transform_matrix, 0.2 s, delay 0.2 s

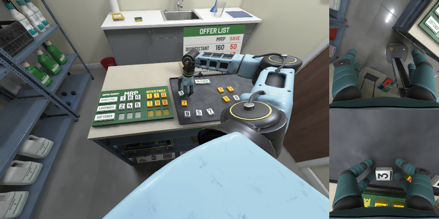R 409 -463 26, 0 0 -100, -93 37 0, 46, tips 19 -31 131, 19 31 131, -19 31 131, -19 -31 131. L 473 272 277, 0 0 -100, 0 -100 0, 112, tips 19 66 131, 19 -66 131, -19 -66 131, -19 66 131. Base. Head -40 54. Camera 109 -48 528, 44 -37 -81, -64 -77 0
right matrix: -0.374 -0.928 0.000 0.409 -0.928 0.374 0.003 -0.463 -0.003 0.001 -1.000 0.026; gripper: 0.046; thumb: 0.019 -0.031 0.131; index: 0.019 0.031 0.131; middle: -0.019 0.031 0.131; ring: -0.019 -0.031 0.131
left matrix: 1.000 0.000 -0.002 0.473 0.000 -1.000 0.000 0.272 -0.002 0.000 -1.000 0.277; gripper: 0.112; thumb: 0.019 0.066 0.131; index: 0.019 -0.066 0.131; middle: -0.019 -0.066 0.131; ring: -0.019 0.066 0.131
base: 0.000 0.000 0.000
head: -0.698 0.948

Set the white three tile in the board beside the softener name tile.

right matrix: -0.373 -0.928 0.001 0.409 -0.928 0.373 0.003 -0.463 -0.003 0.000 -1.000 0.024; gripper: 0.036; thumb: 0.019 -0.026 0.131; index: 0.019 0.026 0.131; middle: -0.019 0.026 0.131; ring: -0.019 -0.026 0.131
left matrix: 1.000 0.000 -0.003 0.472 0.000 -1.000 -0.001 0.272 -0.003 0.001 -1.000 0.277
